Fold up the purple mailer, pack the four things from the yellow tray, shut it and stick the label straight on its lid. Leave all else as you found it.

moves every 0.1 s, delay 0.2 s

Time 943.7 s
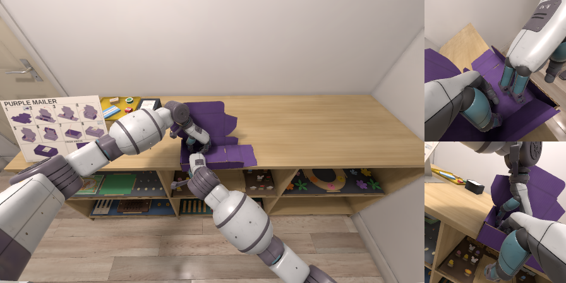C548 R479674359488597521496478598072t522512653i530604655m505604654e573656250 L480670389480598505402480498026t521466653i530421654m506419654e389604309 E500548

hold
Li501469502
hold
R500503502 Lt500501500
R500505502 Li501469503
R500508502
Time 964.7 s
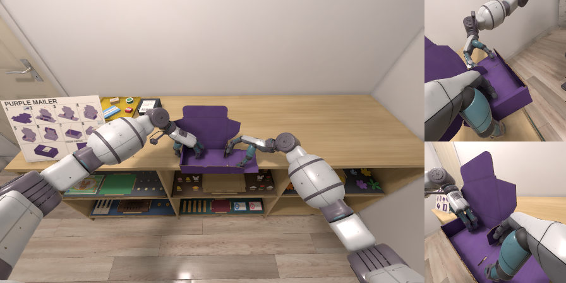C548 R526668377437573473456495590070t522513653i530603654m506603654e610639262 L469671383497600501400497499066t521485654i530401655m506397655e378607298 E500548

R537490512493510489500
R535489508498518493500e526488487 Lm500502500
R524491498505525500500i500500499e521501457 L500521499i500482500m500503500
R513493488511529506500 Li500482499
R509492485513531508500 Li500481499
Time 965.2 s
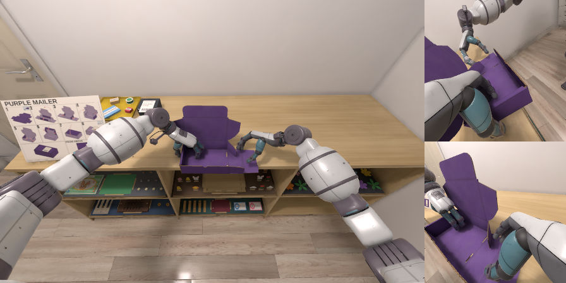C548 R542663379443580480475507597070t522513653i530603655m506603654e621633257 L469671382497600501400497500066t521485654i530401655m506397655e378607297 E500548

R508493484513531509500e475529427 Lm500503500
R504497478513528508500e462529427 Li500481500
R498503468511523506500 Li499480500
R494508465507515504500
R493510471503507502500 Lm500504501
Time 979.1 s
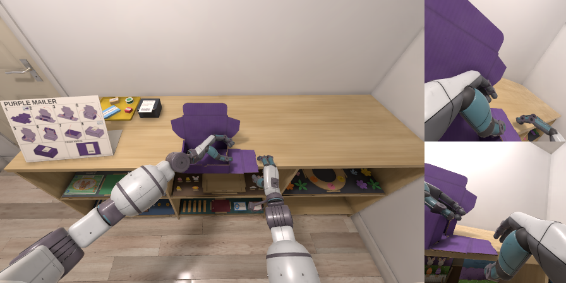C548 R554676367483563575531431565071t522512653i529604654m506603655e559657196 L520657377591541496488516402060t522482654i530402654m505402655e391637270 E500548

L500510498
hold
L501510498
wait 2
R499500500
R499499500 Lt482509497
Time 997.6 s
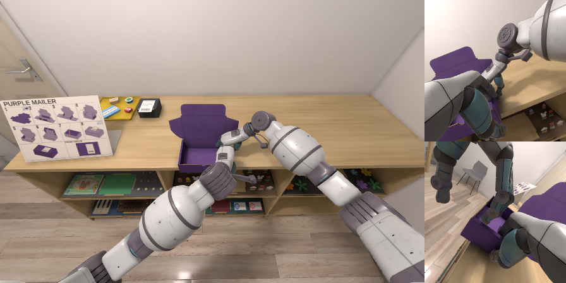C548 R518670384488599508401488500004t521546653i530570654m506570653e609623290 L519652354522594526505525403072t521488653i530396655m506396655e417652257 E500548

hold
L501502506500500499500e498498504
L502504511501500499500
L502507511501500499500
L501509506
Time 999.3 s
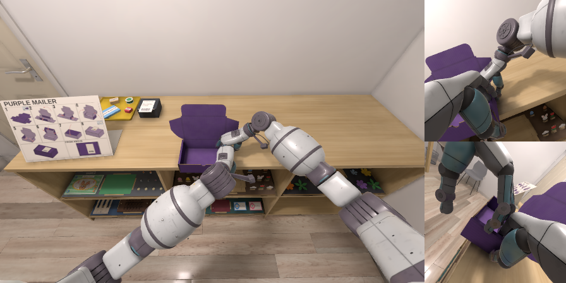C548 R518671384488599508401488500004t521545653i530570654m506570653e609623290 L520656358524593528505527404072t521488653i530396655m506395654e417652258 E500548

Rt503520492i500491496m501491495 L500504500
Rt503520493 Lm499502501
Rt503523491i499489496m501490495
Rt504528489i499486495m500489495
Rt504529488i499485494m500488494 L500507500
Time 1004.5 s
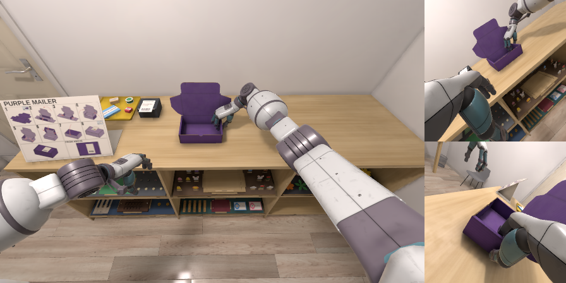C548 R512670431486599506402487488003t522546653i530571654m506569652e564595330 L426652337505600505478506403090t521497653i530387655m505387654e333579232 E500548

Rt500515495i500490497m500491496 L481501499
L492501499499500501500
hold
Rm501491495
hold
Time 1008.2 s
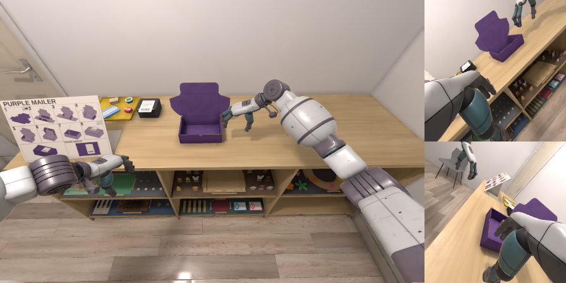C548 R534645402492599508405490528089t521503653i530613655m506613654e616611297 L409652335500600500474500403090t521497653i530387655m505387654e328558231 E500548

R542493452497521500500
R542492452497521500500
R541492452497522500500
R541492452497522500500
R541493452497521499500
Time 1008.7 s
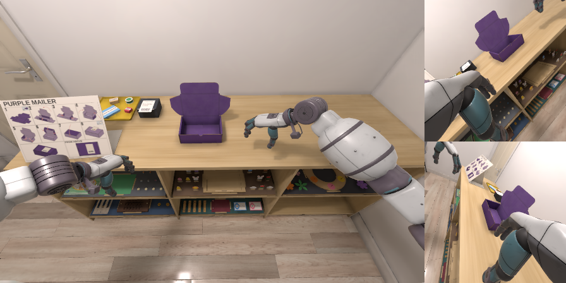C548 R554642379495600506421493561090t521503653i530613655m506613654e637609273 L410652335500600500474500403090t521497653i530387655m505387654e328558231 E500548

R540493453497521499500
R538493456497520499500
R535493460497518499500
R530494465497516500500
R525496472498513500500
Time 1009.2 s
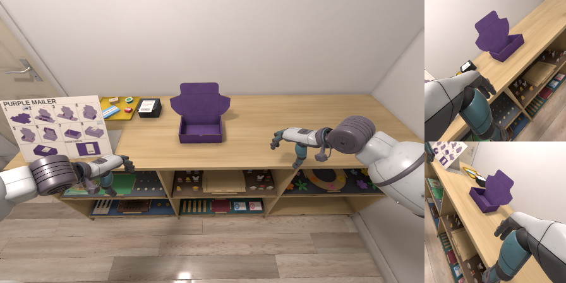C548 R575637355499600504450496586090t521503653i530613655m506613654e659592244 L410652336500600500474500403090t521497653i530387655m505387654e328558231 E500548

R521497476498511499500
R519497479498510499500
R515497483498508499500
R511498487499506500500e510438503
R507499491e506444509
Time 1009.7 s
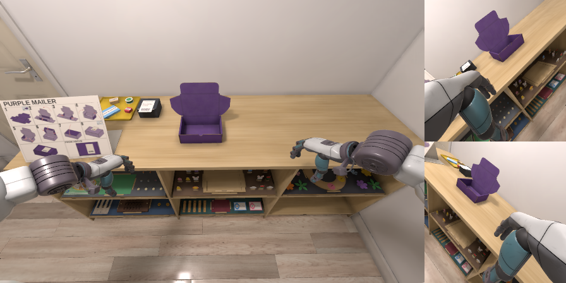C548 R588635340500600501471499596090t521503653i530613655m506613654e670562229 L410652336500600500474500403090t521497653i530387655m505387654e328558231 E500548

R503499496499501500500e502470507
Re500495502
hold
hold
B501501500
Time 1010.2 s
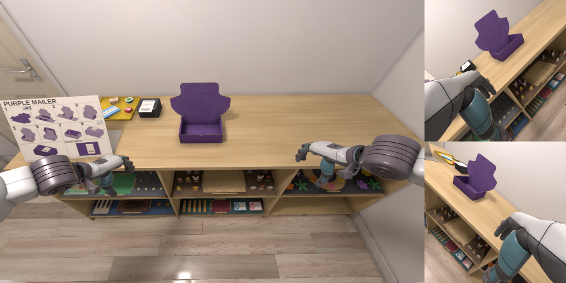C548 R590634338500600500474500597090t521503653i530613655m506613654e672547231 L410652336500600500474500403090t521497653i530387655m505387654e328558231 E500548

B502503502
B504506504
B506510506
B509513507
B511516509
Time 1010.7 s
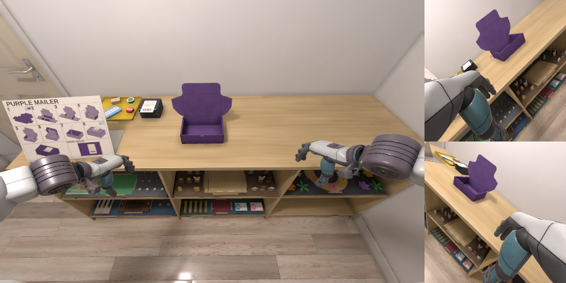C548 R590635338499600500474500597090t521503653i530613655m506613654e671547231 L409652336500600500474500403090t521497653i530387655m505387654e328558231 E500548

B513519511
B514522513
B516524514
B517527515
B519529517
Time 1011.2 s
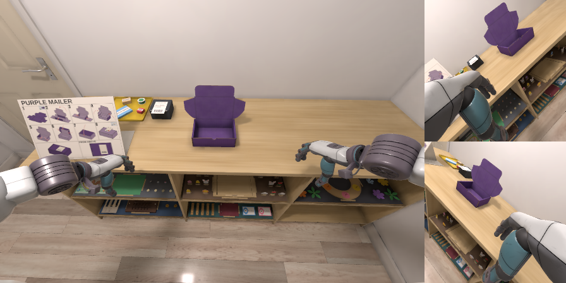C548 R590635338500600500474500597090t521503653i530613655m506613654e672547231 L409652336500600500474500403090t521497653i530387655m505387654e328558231 E500548

B521532519
B522534520
R499500501 B523535520
B524537521
B525538522
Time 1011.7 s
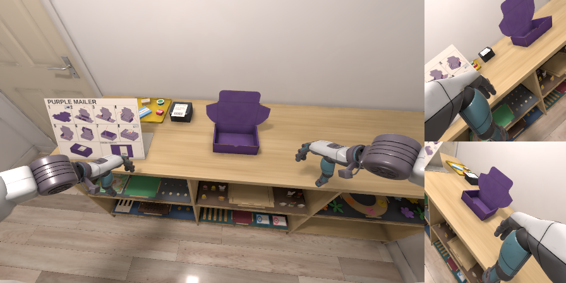C548 R590635338500600500474500597090t521503653i530613655m506613654e672548231 L410652336500600500474500403090t521497653i530387655m505387654e328558231 E500548

B525539523
B526540523
B527541524
B527542524
B526542524
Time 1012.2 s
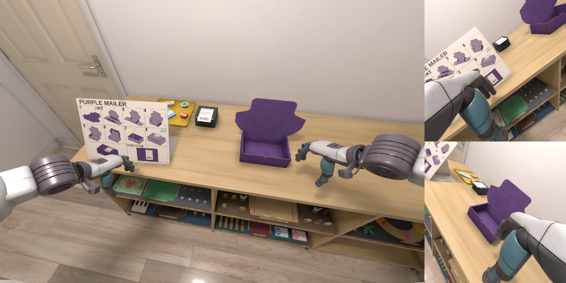C548 R590635338500600500474500597090t521503653i530613655m506613654e674548228 L410652336500600500474500403090t521497653i530387655m505387654e330558231 E500548

B526541523
B526540523
B526539523
B525539523
B525538522
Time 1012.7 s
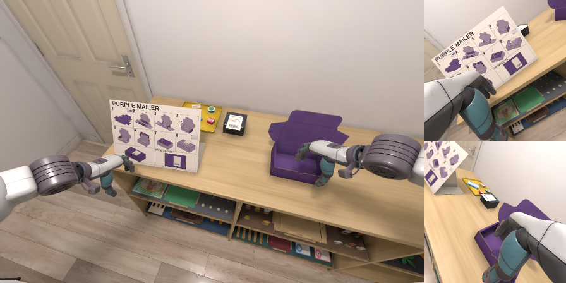C548 R590634338500600500474500597090t521503653i530613655m506613654e674548228 L410652336500600500474500403090t521497653i530387655m505387654e330558231 E500548

B524536521
B522534520
B521532519
B520530517
B518528516
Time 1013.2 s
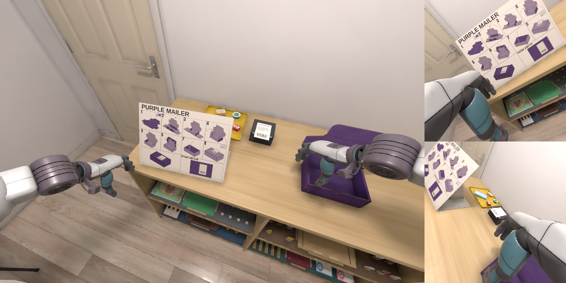C548 R590635338500600500474500597090t521503653i530613655m506613654e674548228 L410652335500600500474500403090t521497653i530387655m505387654e330558231 E500548

B516526515
B515523513
B513520511
B511516510
B509513508
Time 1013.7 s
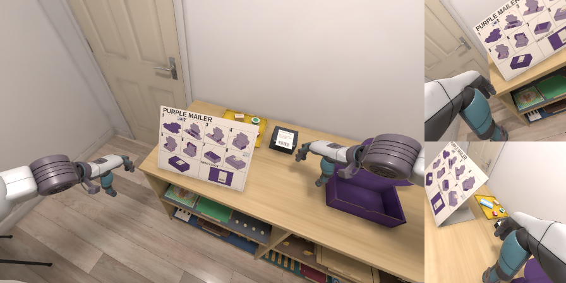C548 R590634338500600500474500597090t521503653i530613655m506613654e673548229 L410652336500600500474500403090t521497653i530387655m505387654e330558231 E500548

B508511506
B505508504
B503504503
hold
hold
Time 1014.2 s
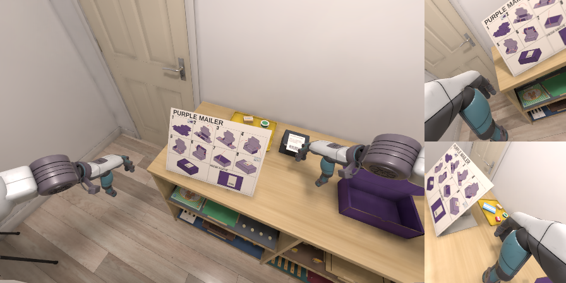C548 R590635338500600500474500597090t521503653i530613655m506613654e672548230 L410652335500600500474500403090t521497653i530387655m505387654e329558231 E500548

hold
hold
hold
hold
E487500
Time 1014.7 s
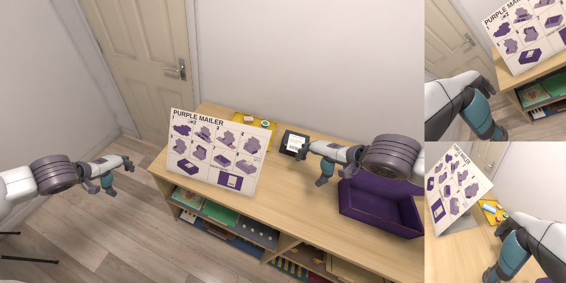C548 R590635338500600500474500597090t521503653i530613655m506613654e672548231 L409652336500600500474500403090t521497653i530387655m505387654e328558231 E500548

E461499
E427498
E395496
E374496
E367495
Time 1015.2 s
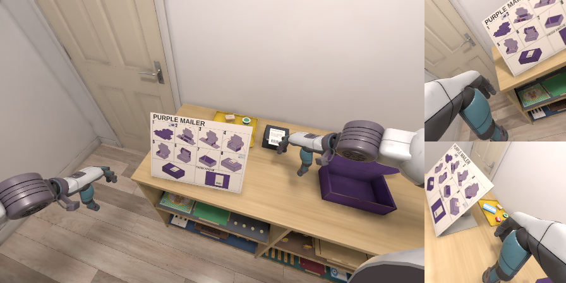C548 R562635356500600500452500588090t521503653i530613655m506613654e667548272 L387652311500600500498500400090t521497653i530387655m505387654e333559190 E486548

E377496
E402496
E438498
hold
hold
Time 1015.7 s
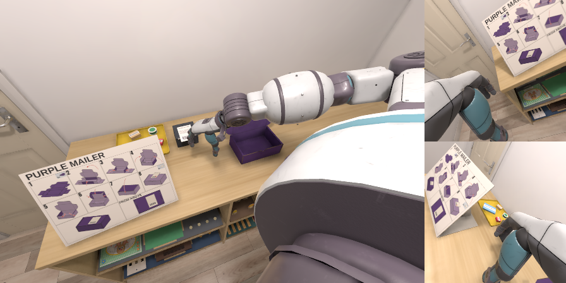C547 R485635370500600500412500548090t521503653i530613655m506613654e619549355 L362653238500600500552500415090t521497653i530387655m505387654e381559107 E454547

hold
hold
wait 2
R495500506500501500500e502536493
R489500510500502499500e500565489
R484501511499502499500e491571490
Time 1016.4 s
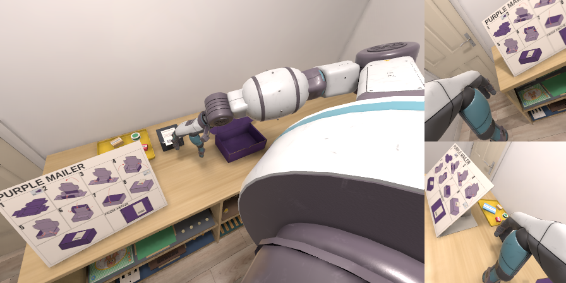C547 R476635369500600500409500542090t521503653i530613655m506613654e611549363 L362653229500600500558500418090t521497653i530387655m505387654e390559099 E450547

R478499516499502498500e479570493
R473500519499503498500e469574493
R469501521499503498500e459569495
R466500524499503497500e452553502
R463498527499504497500e447537508
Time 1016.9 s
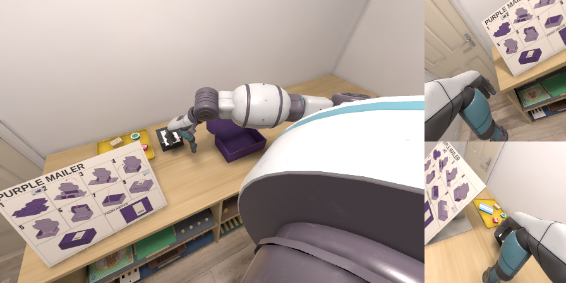C547 R465635377502600497411504546090t521503653i530613655m506613654e599591358 L362653229500600500558500418090t521497653i530387655m505387654e390559099 E450547

R459500530499505497500
R455500533499505497500
R451500536499505496500
R450500537499506496500
R449500537499506496500
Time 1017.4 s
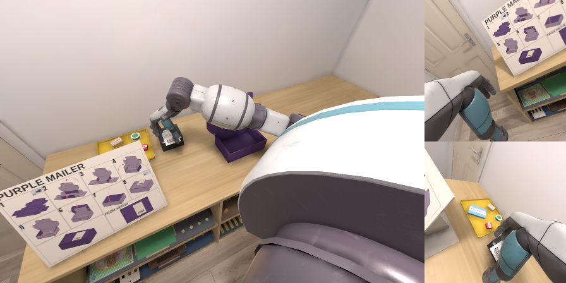C547 R444635392508599493415511552090t521503653i530613655m506613654e567606364 L362653229500600500558500418090t521497653i530387655m505387654e390559099 E450547

R450500538499506497500
R453500536499506497500
R459501532500505497500
R467501526500504498500
R477501519500503499500
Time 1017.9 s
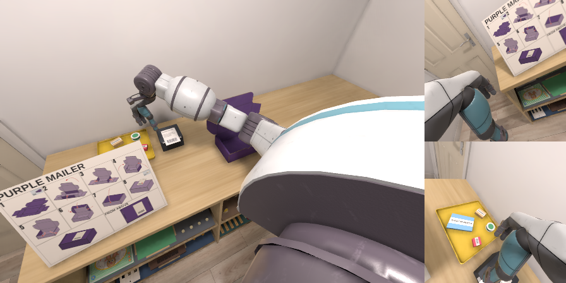C547 R420635409514598488421519559090t521503653i530613655m506613654e538607367 L362653229500600500558500418090t521497653i530387655m505387654e391559099 E450547

R487501512
R496501505
hold
R501500501
hold
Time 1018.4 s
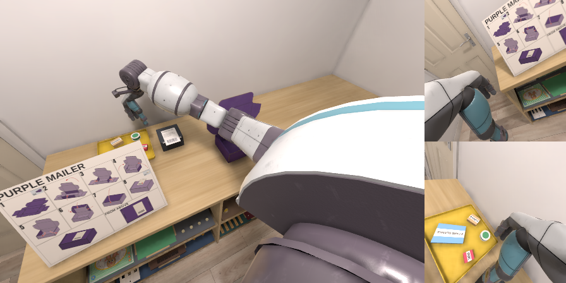C547 R409635417517598486424522562090t521503653i530613655m506613654e523604368 L362653229500600500558500418090t521497653i530387655m505387654e391559099 E450547

R496503497501498501500t500497500i500504500m500504500
R488508489502494502500t500493500i500507500m500507500
R476516479502488505500t500490500i500510500m500510500
R464524469503482508500
R458529463504479509500
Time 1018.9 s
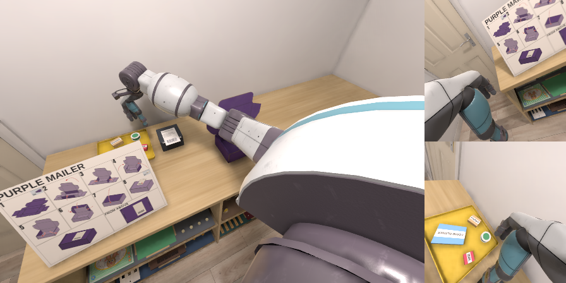C547 R407636416515598489422519559097t521499653i530617655m505617655e522605367 L362653229500600500558500418090t521497653i530387655m505387654e390559099 E450547

R457529463505479509500
R464524469504482508500
R475517478503486506500
R486510488502492504500
R494505495
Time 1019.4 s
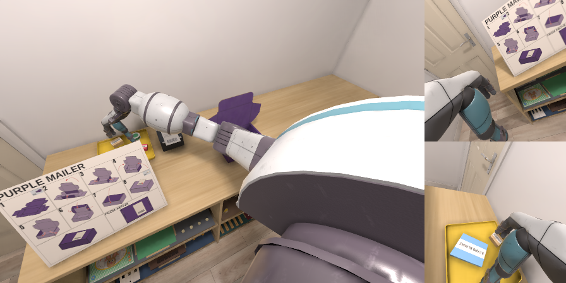C547 R385651398503600499404503527111t521492653i530624655m506624654e515614359 L362653229500600500558500418090t521497653i530387655m505387654e391559099 E450547

R499502499500499501500
hold
hold
R498511493t500503500i500498500m500497500
R496523486t500505500i500496500m500495500
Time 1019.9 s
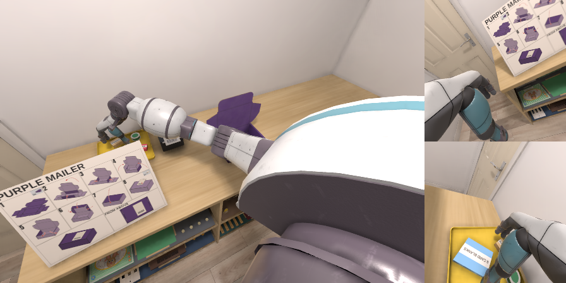C547 R382653396500600501402500522111t521492653i530624655m506624654e515615358 L362653229500600500558500418090t521497653i530387655m505387654e390559099 E450547

R496534482m500495500
R496534484t500505500i500496500m500494500
R497533489t500507500i500494500m500493500
R499529496t500509500i500491500m500490500
R500517499t500510500i500490500m500489500
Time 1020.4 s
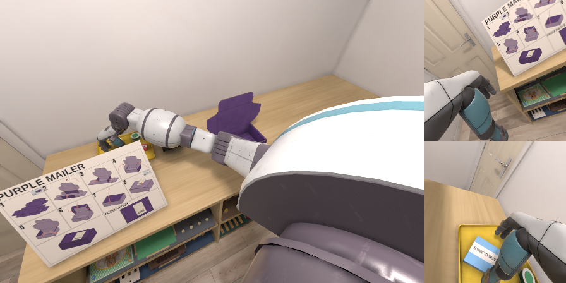C547 R381666389500600500402500522098t521499653i530618655m506617654e515621353 L362653229500600500558500418090t521497653i530387655m505387654e391559099 E450547

Rt500510500i500491500m500489500
Rt500510500i500490500m500489500
Rt500499500i500490500m501500500
Rt500499500i500502500m500499500
Rt500506500i500501500m500499500
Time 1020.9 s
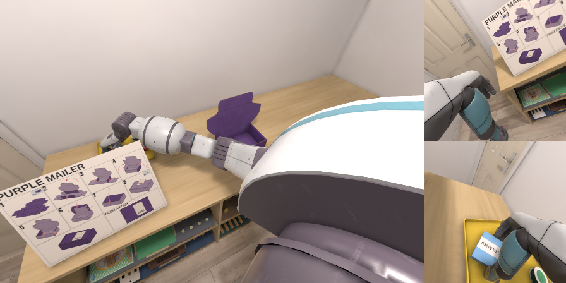C547 R380672388500600500402500522075t522509653i530605655m506604655e514622352 L362653229500600500558500418090t521497653i530387655m505387654e390559099 E450547

Rt500513500i500498500m500496500
Rt501516499i500493499m500495499
R500499501t500514499m500494499
R500489501t500514499i500491499m500492499e501494506
R501476501
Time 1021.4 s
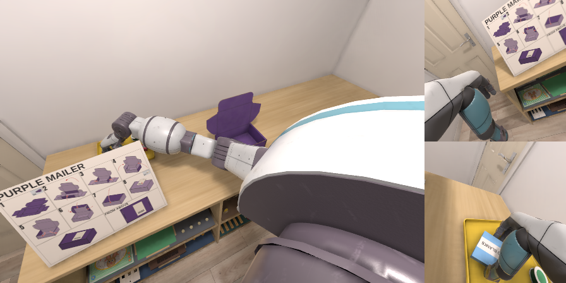C547 R381672388500600500402500522073t522511653i530604655m506604655e515622352 L362653229500600500558500418090t521497653i530387655m505387654e390559099 E450547

R506461503
R513453504
R524450505
R536455503
R553470500
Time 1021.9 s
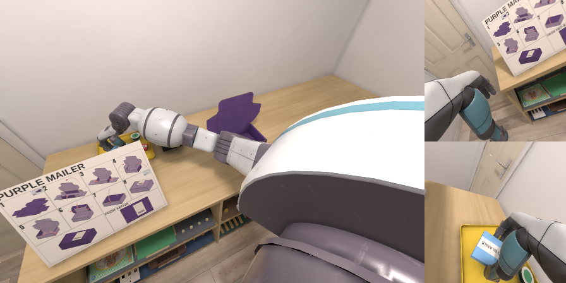C547 R383658389500600501402500522072t522511653i530603654m506603655e518618356 L362653229500600500558500418090t521497653i530387655m505387654e391559099 E450547

R564483497
R571493496
R572496495
R572498493499499499500
R571500491
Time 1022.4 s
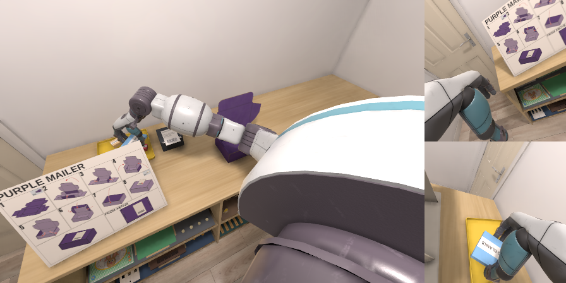C547 R410644389500600501403499522072t522511653i530603654m506603655e545615362 L362653229500600500558500418090t521497653i530387655m505387654e390559099 E450547

R570500489499498499500
R569501487499497499500
R561501486499497499500
R552502486499497499500
R544502487499497499500
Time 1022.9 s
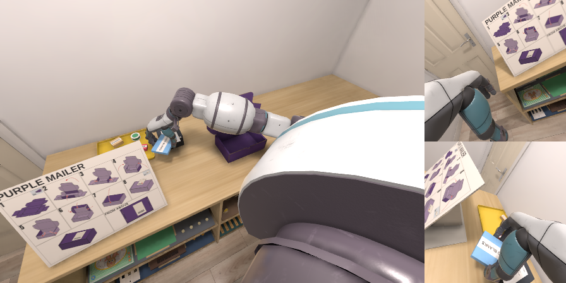C547 R451643383500600501402499519072t522511653i530603654m506603655e591598359 L362653229500600501558500418090t521497653i530387655m505387654e390559099 E450547

R531502491
R519502494499499500500
R513502495499499500500
R512501496e511477502
R512500497500499499500e510473504
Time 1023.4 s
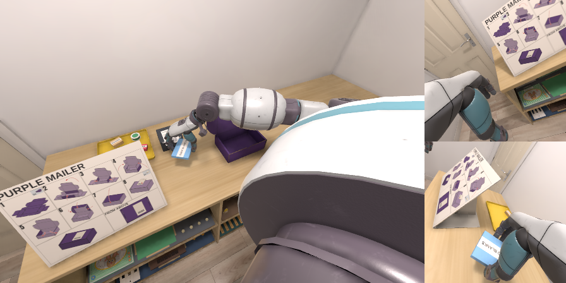C547 R468644378499600501401499516072t522511653i530603654m506603655e607582358 L362653229500600500558500418090t521497653i530387655m505387654e390559099 E450547

R513500496500498499500e509469505
R513500496e507467505
R513502496
R512500496500499500500
R512501495e506472502
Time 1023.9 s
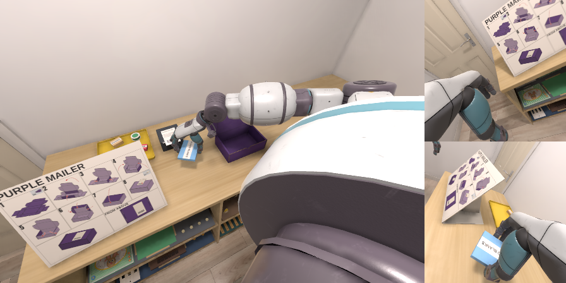C547 R474644376500600501401500514072t522511653i530603654m506603655e611569359 L362653229500600500558500418090t521497653i530387655m505387654e390559099 E450547

R511501496499499500500e506479500
R512501497499498500500e507490496
R512500500500498500500e512500491
R513501500500498500500e513511487
R513501501501498500500e514518484
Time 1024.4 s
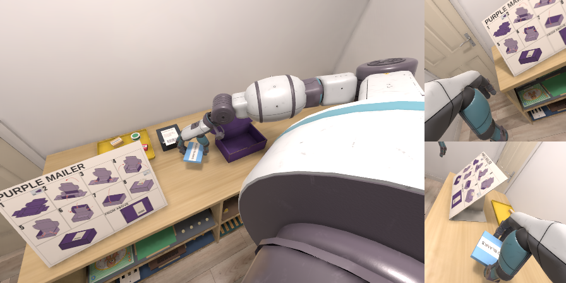C547 R481644374500600500401500511072t522511653i530603654m506603655e616557358 L362653229500600500558500418090t521497653i530387655m505387654e391559099 E450547

R513500501501498500500
R513500500500498499500
R513501500500498499500
R512501501500498500500
R512501500500498500500
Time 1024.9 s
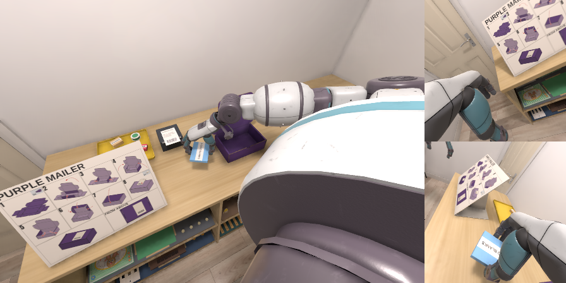C547 R487645374500600501400500507072t522511653i530603654m506603655e622566350 L362653229500600500558500418090t521497653i530387655m505387654e390559099 E450547

R513501500500498500500
R517501503500497500500
R533501515501491499500
R548502528501486499500e517521470
R553503537501483500500e512518476
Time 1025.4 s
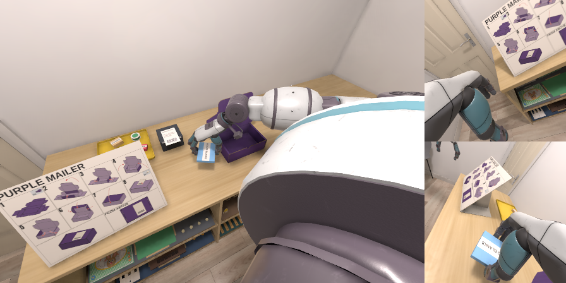C547 R495645376499600501400499502072t522511653i530603654m506603655e629573341 L362653229500600500558500418090t521497653i530387655m505387654e391559099 E450547

R551504541501482500500
R549503544502481499500
R547506543502482499500
R539513537501485499500e493496512
R528523529501489498500e491493516
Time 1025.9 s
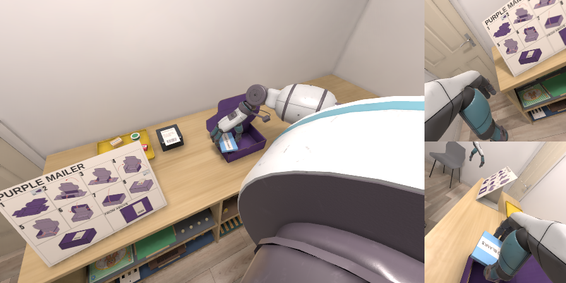C547 R522647396498600504405499470072t522511653i530603654m506603655e631580334 L362653229500600500558500418090t521497653i530387655m505387654e390559099 E450547

R514533520501494498500e490496515
R503537512e490501512
R499537506e491502510
R498533503
R498524503
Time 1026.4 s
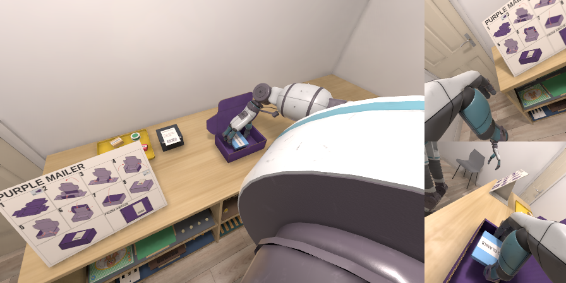C547 R532660407497600504410500457072t522511653i530603654m506603655e627579339 L362653229500600500558500418090t521497653i530387655m505387654e390559099 E450547

R500519500
R500510500
hold
hold
hold
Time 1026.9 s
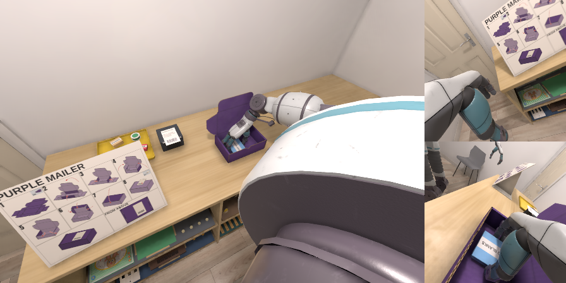C547 R532672407498600505409500458072t522511653i530603654m506603655e624581341 L362653229500600500558500418090t521497653i530387655m505387654e390559099 E450547

hold
R500499500
R500498500
hold
hold
hold
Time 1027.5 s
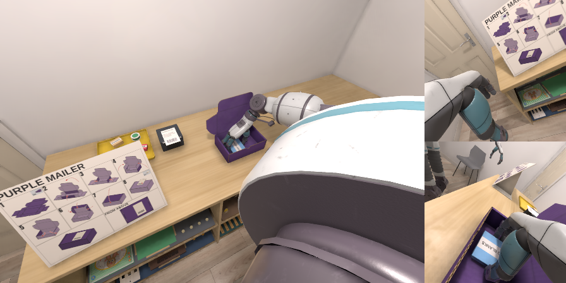C547 R532671408498600505409500458072t522511653i530603654m506603655e624581341 L362653229500600500558500418090t521497653i530387655m505387654e390559099 E450547

Rt499510500i499495500m501495499
Rt500503500i500498500m500498500
Rt500499500i500501500m500501500
hold
Ri500501500m500501500
Rt500499500i500501500m500501500
Rt500497500i500504500m500504500
Rt500493500i500508500m500509500
Rt500495500m500508500
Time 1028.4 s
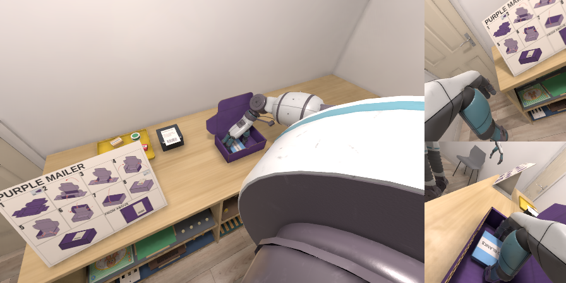C547 R532671408498600505409500458077t521508653i530605654m506605655e624581341 L362653229500600500558500418090t521497653i530387655m505387654e390559099 E450547

Rt500498500i500503500
hold
Rm500499500
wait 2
R500498500
R501488499
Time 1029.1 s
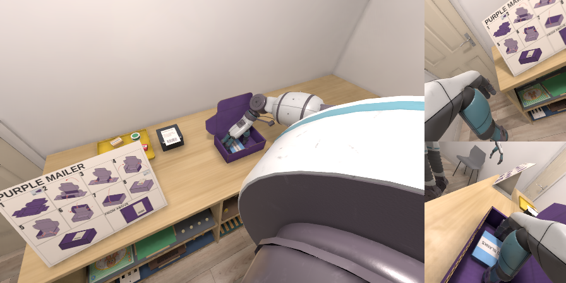C547 R532671408498600505409500458089t521503653i530612655m506613655e624581341 L362653229500600500558500418090t521497653i530387655m505387654e390559099 E450547

R501476497
R502463496e510489494
R500456494e511490492
R492455490501503502500e512496487
R481462484504507504500e511504483
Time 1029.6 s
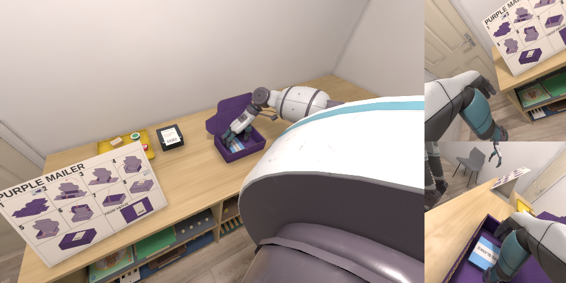C547 R532657406498600505409500458089t521503653i530612655m506612655e628578339 L362653229500600500558500418090t521497653i530387655m505387654e390559099 E450547

R463474476507512506500e511512478
R450488470509516508500e509514479
R442494468510518510500
R440495469510517510500
R440494475508515509500
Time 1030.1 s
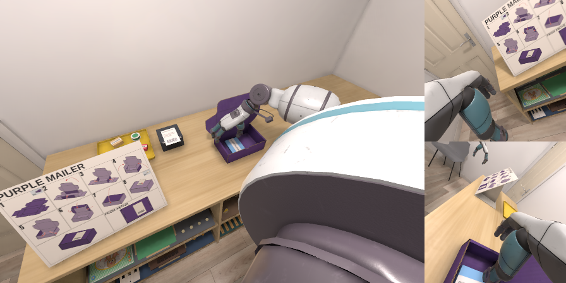C547 R515645396492598517403496476088t521503653i530612655m506612655e633580331 L362653228500600500558500418090t521497653i530387655m505387654e391559099 E450547

R442496481506513508500
R449496489503510506500e480510521
R457497496500506504500e477505526
R462498500499504502500e475508525
R464500501498504501500
